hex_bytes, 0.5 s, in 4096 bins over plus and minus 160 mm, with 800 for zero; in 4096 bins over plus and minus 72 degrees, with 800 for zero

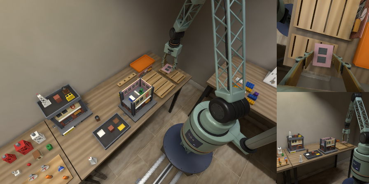R 290 887 958, 0 100 0, -77 0 63, 84. Base. Camera 930, 1 80 60, 100 -1 0

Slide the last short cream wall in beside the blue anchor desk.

80080080080080080094895B843796
